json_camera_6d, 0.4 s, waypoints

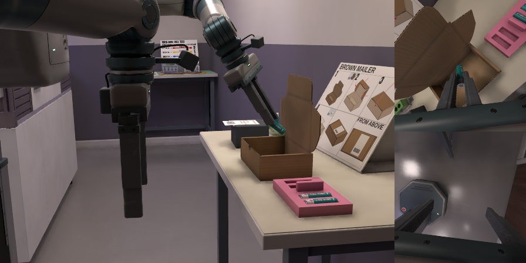R -92 91 665, 2 98 20, 7 20 -98, 128. L 193 -36 1158, 53 83 20, -44 47 -77, 17. Base. Camera 350, -2 -98 -20
{"right": {"position": [-0.092, 0.091, 0.665], "rotation": [0.998, -0.030, 0.063, 0.068, 0.203, -0.977], "gripper": 0.128}, "left": {"position": [0.193, -0.036, 1.158], "rotation": [0.728, -0.316, -0.608, -0.438, 0.468, -0.768], "gripper": 0.017}, "base": [0.000, 0.000, 0.000]}

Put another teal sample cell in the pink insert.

{"right": {"position": [-0.092, 0.091, 0.665], "rotation": [0.998, -0.031, 0.063, 0.068, 0.204, -0.977], "gripper": 0.128}, "left": {"position": [0.212, 0.017, 1.017], "rotation": [0.693, -0.680, -0.240, -0.030, 0.305, -0.952], "gripper": 0.000}, "base": [0.000, 0.000, 0.000]}
